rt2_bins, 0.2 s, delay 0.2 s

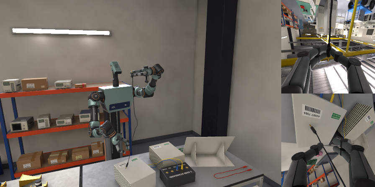R 574 -179 276, 28 50 -82, -41 83 37, 24, tips 0 -21 145, 12 20 146, -12 20 146. L 631 -126 846, 9 -99 -9, 100 9 0, 6, tips 0 13 144, 12 -10 146, -12 -10 146. Base. Camera 1623 -703 939, -83 53 -19, 54 84 -2

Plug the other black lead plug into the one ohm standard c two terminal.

0 128 128 128 128 128 128 206 128 128 128 128 128 128 128 128 128 128 128 128 128 128 128 255 128 128 128 128 128 128 128 128 128 128 128 128
